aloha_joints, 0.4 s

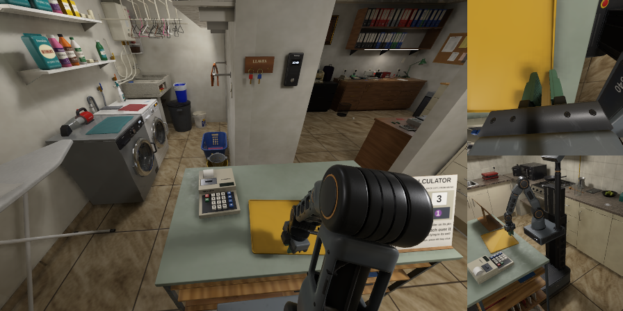R joints 19 14 141 1 25 -114, 329 -94 40, 0 1 -100, -100 -6 0, 18. Torso joints 497. Base. Camera 28 159 702, 82 -7 -57, -9 -100 0
[0.340, 0.236, 2.462, 0.015, 0.445, -1.983, 0.19, 0.497, 0.000, 0.000, 0.000]

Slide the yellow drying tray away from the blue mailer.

[0.442, 0.237, 2.471, -0.010, 0.438, -1.904, 0.19, 0.497, 0.000, 0.000, 0.000]
